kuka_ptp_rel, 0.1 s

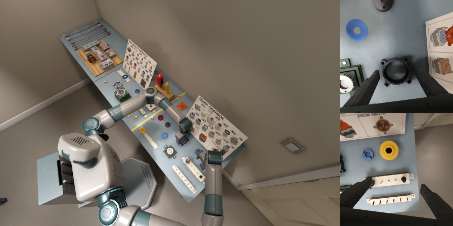R joints 102 43 -90 102 -80 96 -121, 602 -241 152, 0 0 -100, 0 -100 0, 128. L joints 84 18 -84 95 -95 95 2, 600 22 30, 0 0 -100, 97 26 0, 89. Torso joints 637. Base. Camera 345 -317 1173, 20 45 -87, 91 -42 -1

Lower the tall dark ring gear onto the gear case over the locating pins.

L: PTP_REL {A1 -0.12, A2 0.01, A3 -0.08, A4 0.01, A5 -0.13, A6 -0.11, A7 -0.01}
